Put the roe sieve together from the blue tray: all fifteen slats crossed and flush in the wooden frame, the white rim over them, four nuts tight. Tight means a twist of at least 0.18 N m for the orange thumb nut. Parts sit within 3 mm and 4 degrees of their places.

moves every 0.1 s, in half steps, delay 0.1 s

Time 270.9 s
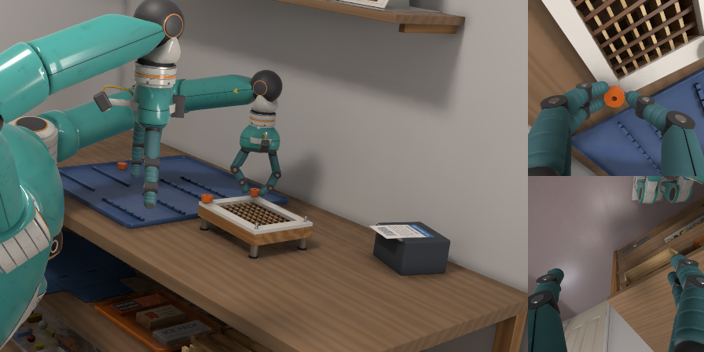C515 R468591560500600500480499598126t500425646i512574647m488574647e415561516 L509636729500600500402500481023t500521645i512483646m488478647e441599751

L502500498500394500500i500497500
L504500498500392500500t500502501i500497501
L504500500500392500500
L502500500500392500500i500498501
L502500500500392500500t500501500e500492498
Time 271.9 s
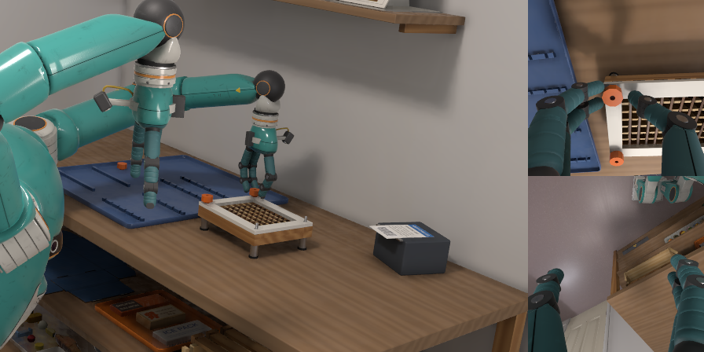C515 R468591560500600500480499598126t500425646i512574647m488574647e415561516 L510636729500600500562500422029t500524646i512478647m488477647e441597750

L500500502500392500500
L500500504500390500500
L500500504500392500500
L498500504500392500500
L498500502500390500500
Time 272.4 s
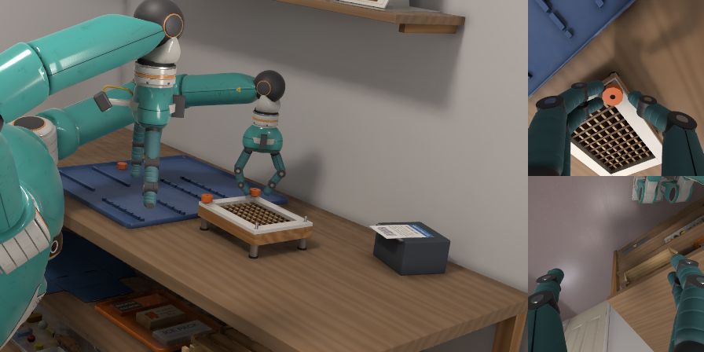C515 R468591560500600500480499598126t500425646i512574647m488574647e415561516 L511636730500600500599500512029t500524646i512477647m488477647e441595750

L498500502500392500500
L498500500500394500500
L496500500500392500500e492490502
L496500500500392500500
L498498500500392500500
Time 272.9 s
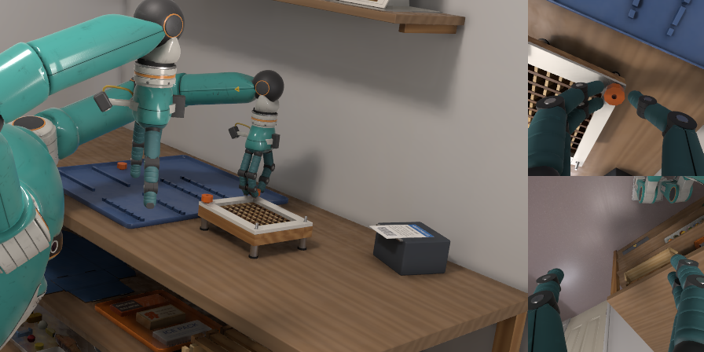C515 R468591560500600500480499598126t500425646i512574647m488574647e415561516 L510636730500600500541500591029t500524646i512477647m488477647e439594750

L498500500500392502500
L498500498500390500500t500496500i500505500m500505500
L498500498500390500500t500495500
L498500498500398500500t500495500i500505500m500506500e500490498
L500500498500438500500t500495500i500506500m500506500
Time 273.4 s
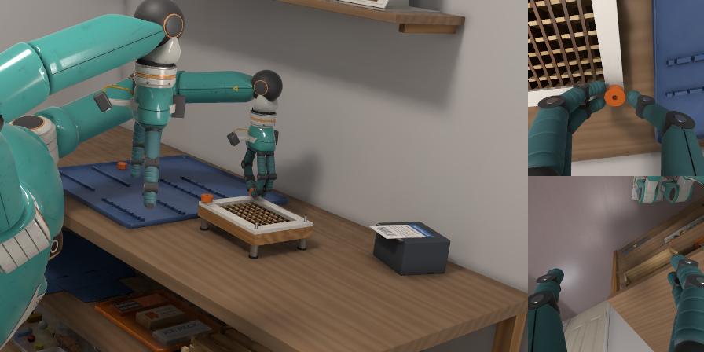C515 R468591560500600500480499598126t500425646i512574647m488574647e415561516 L509636730500600500443500582023t500521646i512480647m488480647e439593751

Lt500499500i500506500m500506500
L500500500500500500500t500498499i500501499m500502499
Lt500486494i500509496m500510496
Lt500474487i500518492m500519491
Lt500467481i500525488m500526487
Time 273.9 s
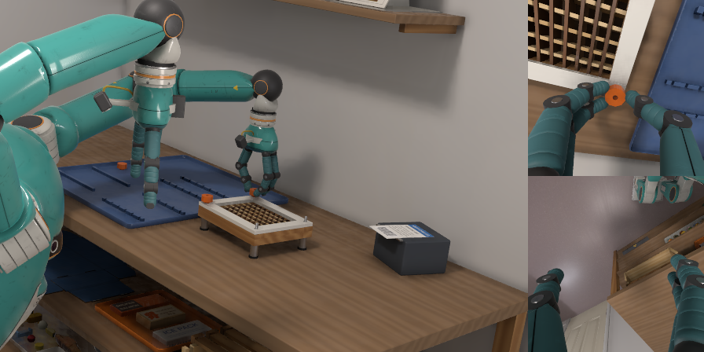C515 R468591560500600500480499598126t500425646i512574647m488574647e415561516 L509636730500600500424500565018t500519646i512484647m488483647e438592750

L500498500500508500500t500468482
L500498500500546500500t500469483m500525488
L500498500500586500500
L502498502500604500500t500470483
L502498502500606500500
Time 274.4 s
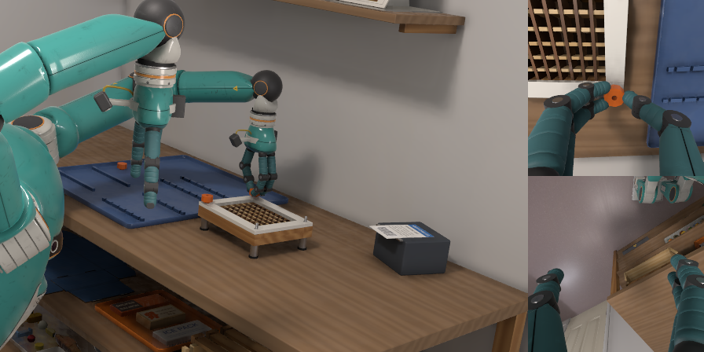C515 R468591560500600500480499598126t500425646i512574647m488574647e415561516 L509636730500600500450500586014t500516644i512485646m488484646e438593751

L502498500500608500500
L502498500500608500500e504500498
L504498500500610500500
L504498500500608500500
L502500498500608500500
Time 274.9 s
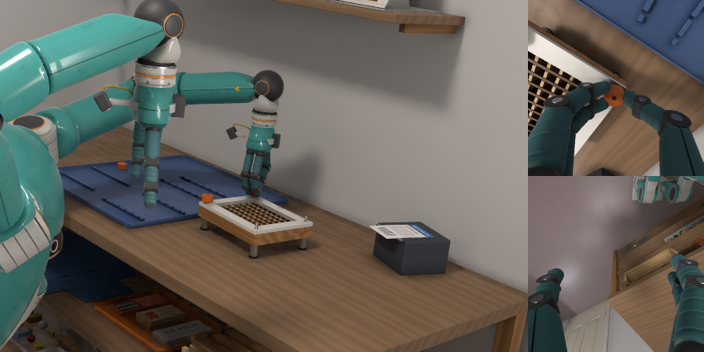C515 R468591560500600500480499598126t500425646i512574647m488574647e415561516 L510636730500600499547501588014t500516644i512485646m488484646e440594750

L502498498500608500500
L502498498500610500500
L502498496500608498500e498498500
L500498496500608498500
L500498496500608500500
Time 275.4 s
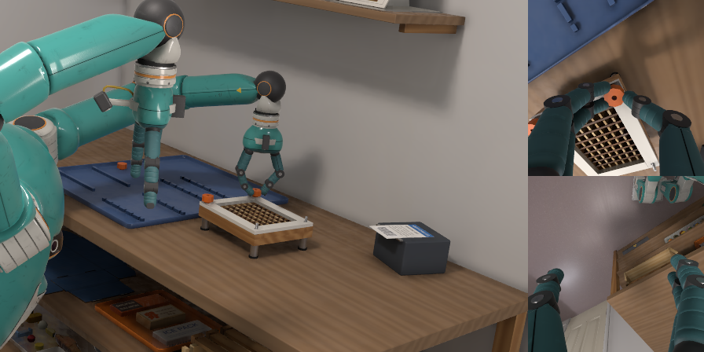C515 R468591560500600500480499598126t500425646i512574647m488574647e415561516 L511636730500600500600500506014t500516644i512485646m488484646e441596750

L500500496500608500500
L500498496500608500500
L498498496500610500500
L498498496498610500500
L498498496498608500500e500498500
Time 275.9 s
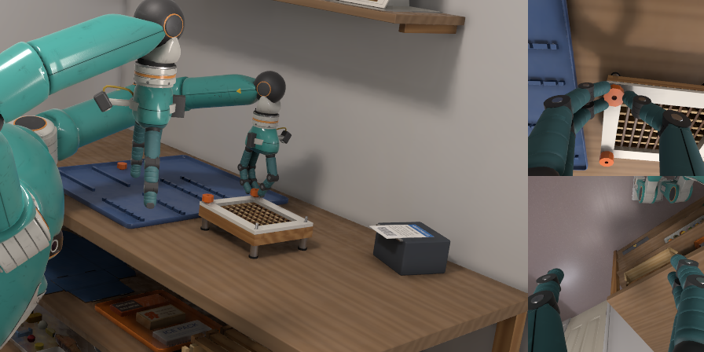C515 R468591560500600500480499598126t500425646i512574647m488574647e415561516 L510636729500600500557501418014t500516644i512485646m488484646e441597750

L498498496500608500500
L496498496500608500500
L496498498498610500500
L496498500498608500500
L498498500500608500500
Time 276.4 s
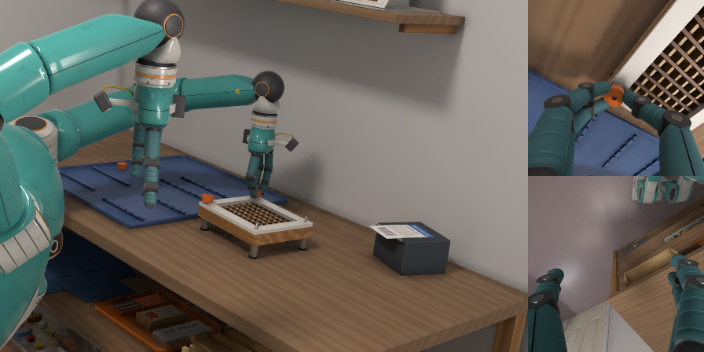C515 R468591560500600500480499598126t500425646i512574647m488574647e415561516 L510636729500600500460500409014t500516644i512485646m488484646e441598750

L498498500500608500500
L498498500498608500500t500477489i500518492m500519492e496498502
L498498502498610502500t500492497i500507498m500507498
L498498502500600500500t500501500i500499500m500499500
L498500502500562500500t500502500i500498500m500498500
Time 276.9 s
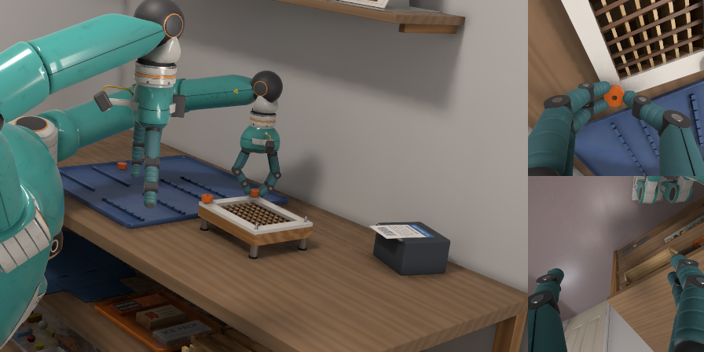C515 R468591560500600500480499598126t500425646i512574647m488574647e415561516 L509636729500600500401500487015t500517645i512485646m488484646e441599751

L498500500500512500500t500502500i500497500m500497500
L500500498500454500500t500503500i500497500m500496500
L502500498500412500500t500503500i500497500
L502500498500394502500t500501499
L502500498500390502500t500501500i500497500m500498500e502492496
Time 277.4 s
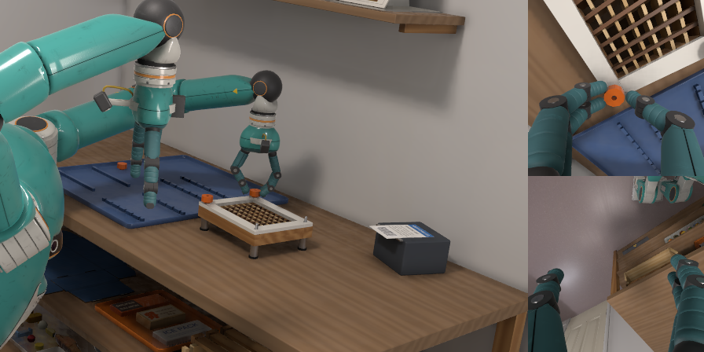C515 R468591560500600500480499598126t500425646i512574647m488574647e415561516 L509636729500600500402500480024t500521645i512481647m488479647e441599751

L502500498500390500500t500502501
L502500500502390500500t500502501
L502502500502392500500i500499500
L504502500500390500500t500501500
L504500500500390500500
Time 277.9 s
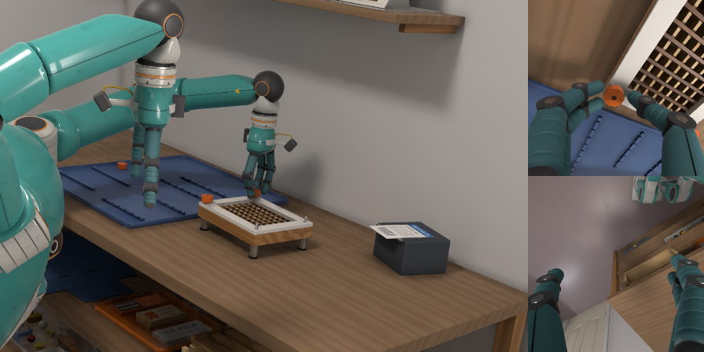C515 R468591560500600500480499598126t500425646i512574647m488574647e415561516 L510636729499600500467500406028t500523645i512478647m488477647e441598750

L502500502500390500500e500488498
L502500502502390500500
L502498502502390500500
L502500502500390500500
L500500502500390498500
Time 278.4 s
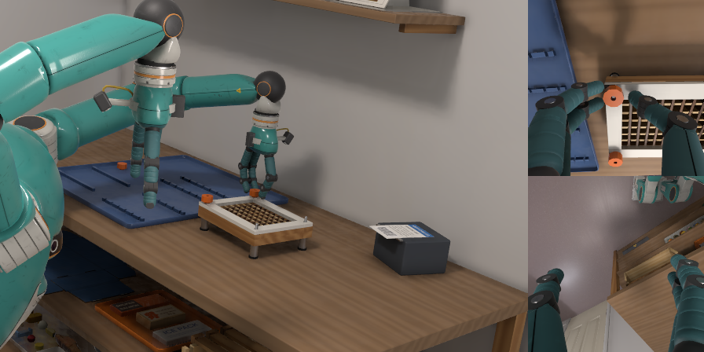C515 R468591560500600500480499598126t500425646i512574647m488574647e415561516 L510636729499600500564500423029t500524645i512477647m488477647e441596750

L500500504502392500500
L500500504500390500500
L498500502500392500500
L498500502500392500500e496488500
L498500502500390500500
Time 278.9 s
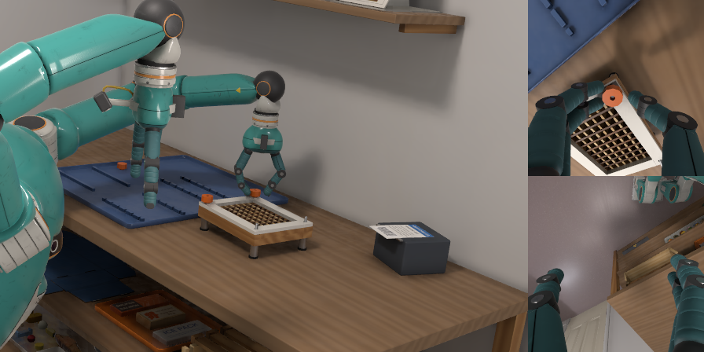C515 R468591560500600500480499598126t500425646i512574647m488574647e415561516 L510636730500600500599500516029t500524645i512477647m488477647e441596750

L498498502500390500500
L498500502500392500500
L498500500500392500500
L496500500500390500500
L496500500500390500500
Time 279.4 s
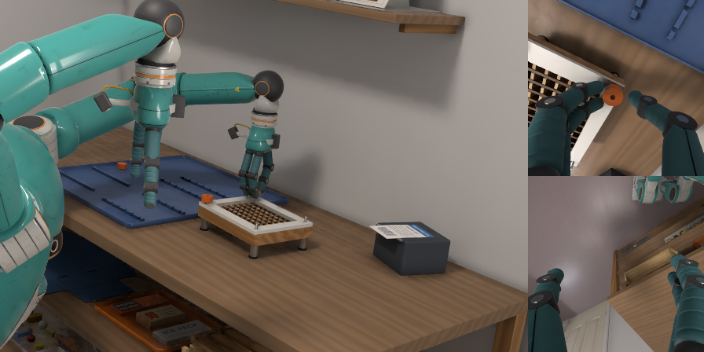C515 R468591560500600500480499598126t500425646i512574647m488574647e415561516 L510636730500600500537500593029t500524645i512477647m488477647e439594750

L498500498500392500500e498488498
L498500498500390500500t500496500i500504500m500505500
L498500498500390500500t500495500i500505500
L498500498500398500500i500505500m500505500
L498500498500438500500t500495500i500505500m500505500
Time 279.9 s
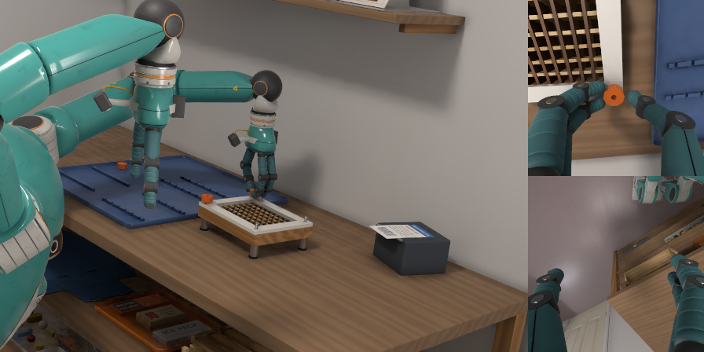C515 R468591560500600500480499598126t500425646i512574647m488574647e415561516 L509636730501600500439500579024t500521645i512480647m488480647e438592750

L500500500t500495500i500505500m500502500
L500500502t500495498i500504498m500505498
Lt500483492i500513494m500515494
Lt500477488i500518492m500520491
Lm500519492
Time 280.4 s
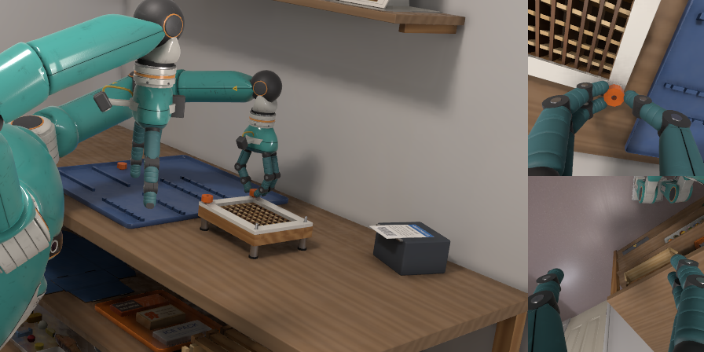C515 R468591560500600500480499598126t500425646i512574647m488574647e415561516 L509636730501600500420500560017t500517645i512484646m488483647e438592750

L500498500500508500500t500478489i500518493m500520492
L500498502500546500500t500477489i500519492
L502500502500586500500m500520492
L502500502500604500500t500476488i500520492m500521491
L502498502500606500500t500475487i500521491m500522491
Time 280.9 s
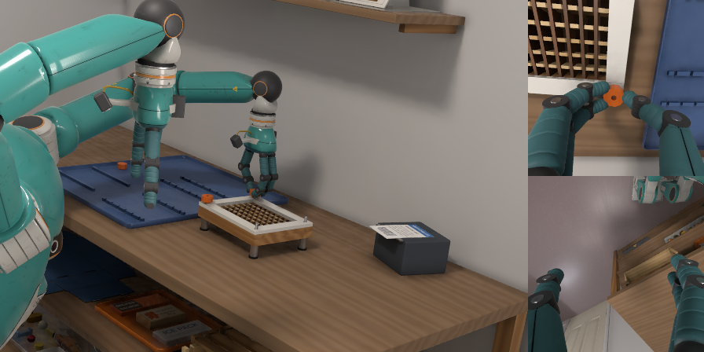C515 R468591560500600500480499598126t500425646i512574647m488574647e415561516 L509636730501600500444500583015t500516644i512484646m488484646e438593751

L502500502500608500500t500472484i500523489m500524489e504498498
L502500502500610500500t500471483i500524488m500526488
L502498502500608500500
L504498500500606500500t500471484i500524489
L504498500502608500500
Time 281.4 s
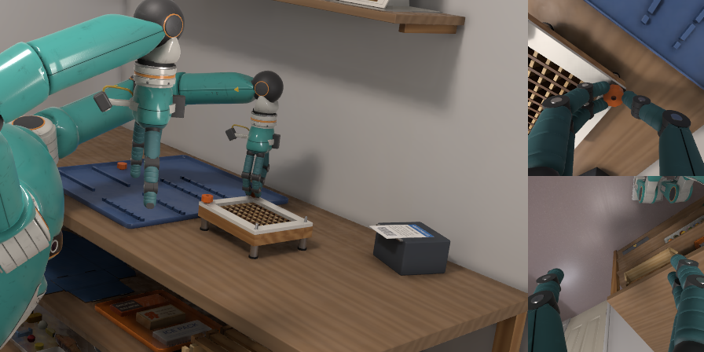C515 R468591560500600500480499598126t500425646i512574647m488574647e415561516 L510637730500600499541501591014t500515644i512484646m488484646e439594750

L502498500502608500500
L502498498500608500500
L500498498500608500500
L500498498500608500500e498500500
L500500498500608500500
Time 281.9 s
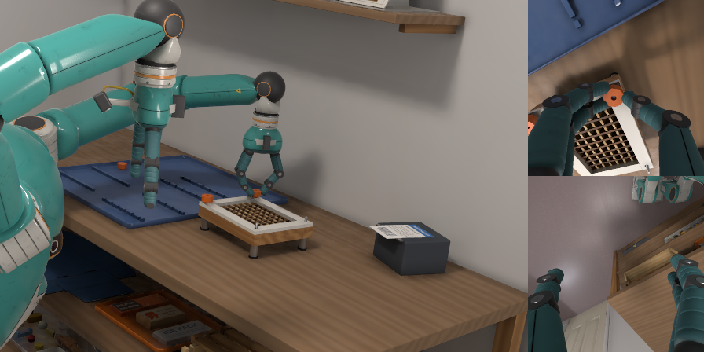C515 R468591560500600500480499598126t500425646i512574647m488574647e415561516 L510637730500600500599500513014t500516644i512485646m488484646e441596750

L500498498500608500500
L500498496500608500500
L500500496498608500500
L498498498498610500500
L498498498498608500500e494500502
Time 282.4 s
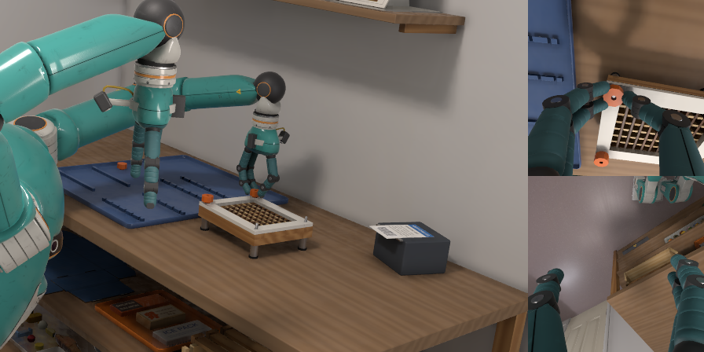C515 R468591560500600500480499598126t500425646i512574647m488574647e415561516 L510637729499600500563500422014t500515644i512485646m488484646e441597750

L498500498500608500500
L498498498500608498500
L498498498498608500500
L498498498498608500500
L496500500500608500500
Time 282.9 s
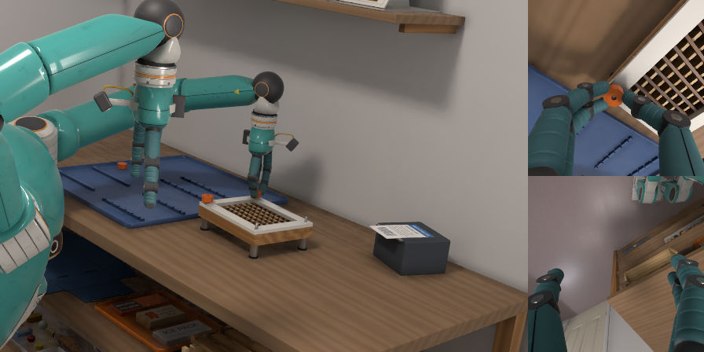C515 R468591560500600500480499598126t500425646i512574647m488574647e415561516 L510637729500600500467500406014t500515644i512484646m488484646e441598750

L496498500500610500500e496498502
L498498500498602500500
L498500498498564500500
Li500526488m500523489
hold
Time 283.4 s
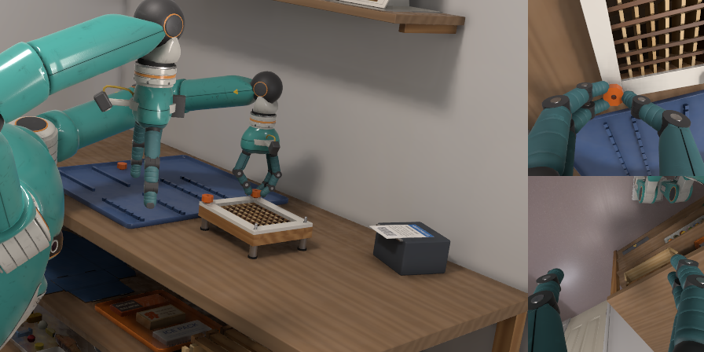C515 R468591560500600500480499598126t500425646i512574647m488574647e415561516 L509637729501600500406501465014t500515644i512483646m488485646e440599751

L498500498500502502500
hold
Lt500478489i500521491m500518492
Lt500492497i500507498m500506498
Lt500501500i500499500m500499500
Lt500502500i500498500m500498500
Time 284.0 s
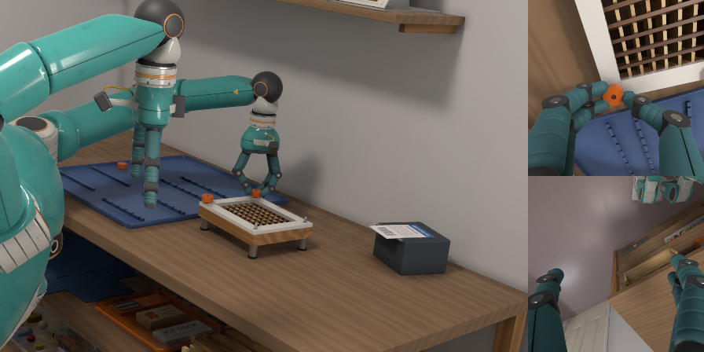C515 R468591560500600500480499598126t500425646i512574647m488574647e415561516 L509637729500600500406500466015t500516644i512483646m488485646e440599751

L500500498t500503500i500498500m500497500
Lt500504500i500498500m500497500
Lt500507501i500495500m500492500
Lm500492500
Lt500505501i500497500
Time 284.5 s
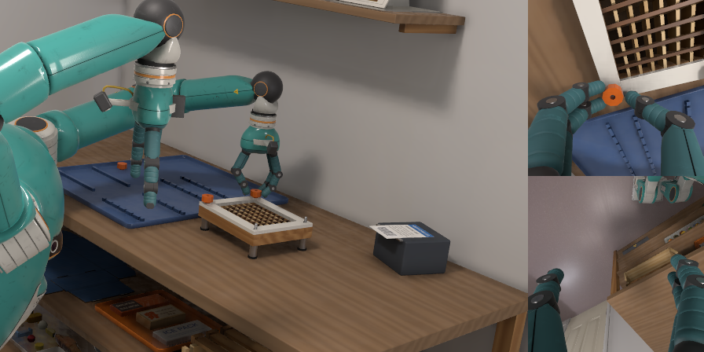C515 R468591560500600500480499598126t500425646i512574647m488574647e415561516 L509636729500600500406500467025t500521645i512478647m488479647e441599751

Lm500498500
hold
Lm500501500
L500498500
L500494500
L500488500
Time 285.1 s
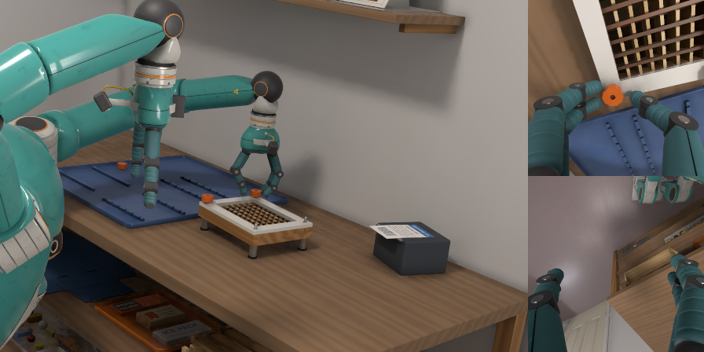C515 R468591560500600500480499598126t500425646i512574647m488574647e415561516 L509636729500600500406500467033t500526645i512475647m488474647e441599751

L498474500
L494460504e494476496
L477468521500492500500e477470509
L456484541500486500500e452482529
L437498558500482500500
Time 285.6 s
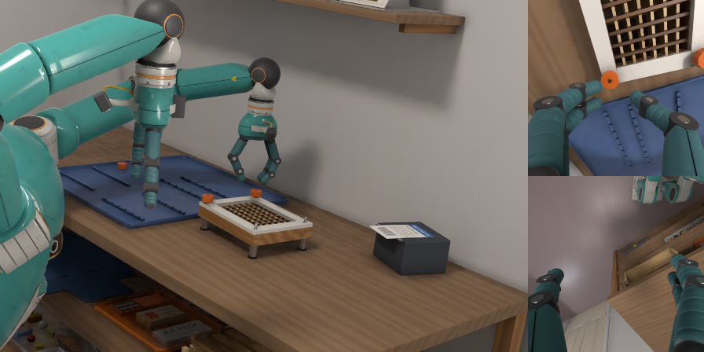C515 R468591560500600501480499598126t500425646i512574647m488574647e415561516 L506629732500600500407500463033t500526646i512475647m488475647e439594751

L426508568500478500500
L422512573500476500500
L420512573500474500500
L420510573500476502500
L418510573500476502500
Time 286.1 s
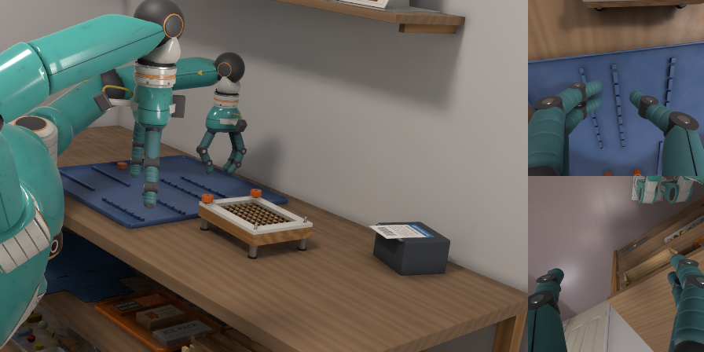C515 R468591560500600501480499598126t500425646i512574647m488574647e415561516 L485632751500600500417501444033t500526646i512475647m488475647e417594762

L420512573500476500500
L420512573500476500500
L420512573500476500500
L420512573500476502500
L420510575500476502500
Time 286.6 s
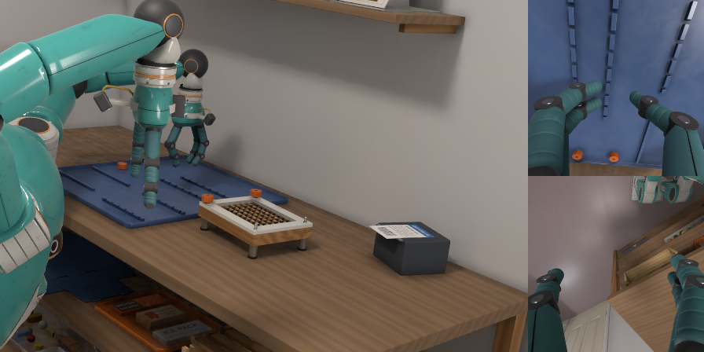C515 R468591560500600501480499598126t500425646i512574647m488574647e415561516 L463635771500600500432501427033t500526646i512475647m488475647e392594766

L420510575500476500500
L418512573500476500500
L420512573500476500500e445498489
L420512573500476500500
L422512573502476500500
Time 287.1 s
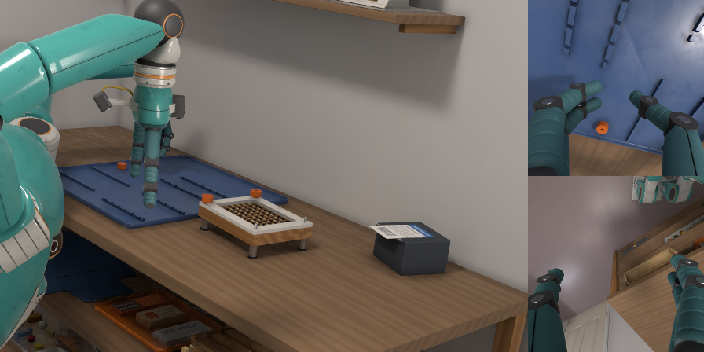C515 R468591560500600501480499598126t500425646i512574647m488574647e415561516 L441638791500600500450500413033t500526646i512475647m488475647e374592764

L424512569502476502500
L433512560500480502500
L451516545500484500500
L469520526502490500500
L487514511
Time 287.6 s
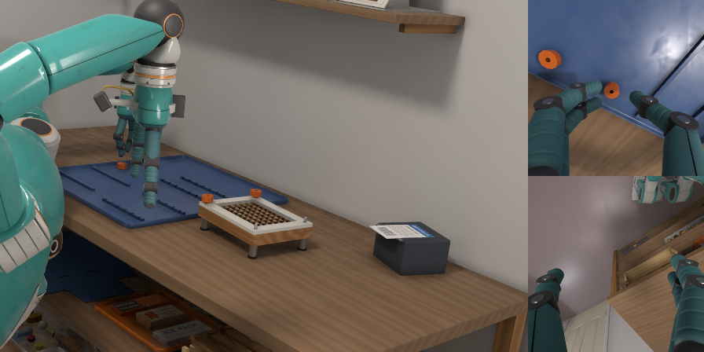C515 R468591560500600501480499598126t500425646i512574647m488574647e415561516 L424642807500600500468500405033t500526646i512475647m488475647e366591761

hold
hold
hold
L500516502500488500500e500506502
L498532502500478500500t500496500i500505500m500504500e498508502
L498538502500482500500t500495500m500505500
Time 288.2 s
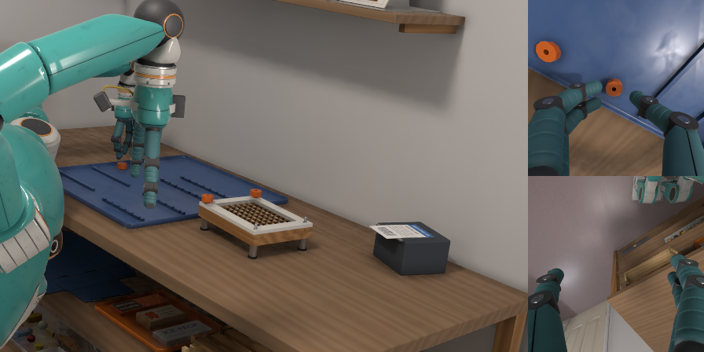C515 R468591560500600500480499598126t500425646i512574647m488574647e415561516 L423645808500600500472500404033t500526646i512475647m488475647e365591761

L498532500t500495500i500506500m500505500
L498520500t500495500i500506500m500505500
Lt500495500i500506500m500505500
Lt500495500i500506500m500505500
Lt500499500i500501500m500501500
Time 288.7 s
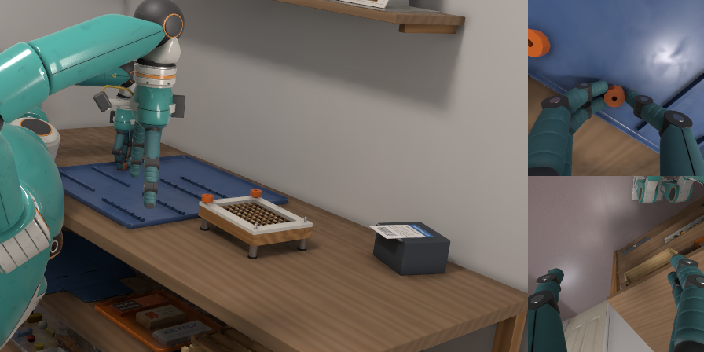C515 R468591560500600500480499598126t500425646i512574647m488574647e415561516 L423651808500600500479500402020t500519646i512483647m488481647e365592761

Lt500487495i500510496m500509497
Lt500475487i500519491m500519492
Lt500468481i500525487m500526488
Li500522489m500527487
L502496500t500471483i500519491m500529486
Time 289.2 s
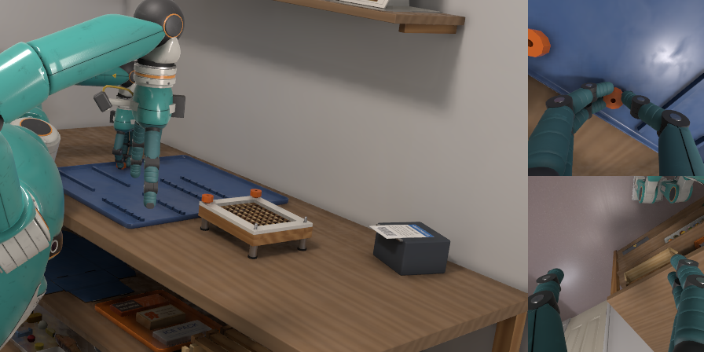C515 R468591560500600500480499598126t500425646i512574647m488574647e415561516 L422651808500600500479500402011t500514644i512491644m488480647e365592761

L502478498t500476487i500505499m500536483
L504462496500498500500t500483492i500504499m500536484
L511462483500486500500t500489496i500500501m500532487
L524472467500472500500t500491497i500498502m500529488
L541480442500452500500t500488495i500498501m500529488
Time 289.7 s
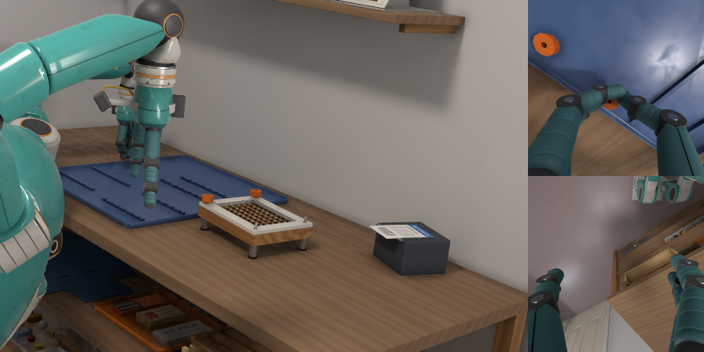C515 R468591560500600500480499598126t500425646i512574647m488574647e415561516 L424644806500600501486501401003t500511643i512503639m488477648e365591760

L556484423500436500500t500486493i500499500m500529487e508500504
L561486414500428500500t500484492i500500499m500530487e516502507
L563488412498426500500t500481489i500502498m500532485e525500509
L561488412498426500500t500478487i500504497m500534483e531502510
L563488412500426498500t500477487i500505498m500535483
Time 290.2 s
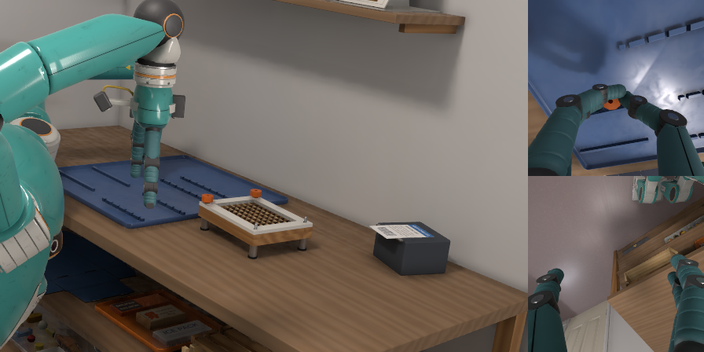C515 R468591560500600500480500598126t500425646i512574647m488574647e415561516 L440640784499600500546500411003t500511643i512503639m488478648e368590761

L563486412500424498500i500506497m500536482
L561486412498424500500
L561488412498426500500
L561488412500426500500
L563488412500426500500
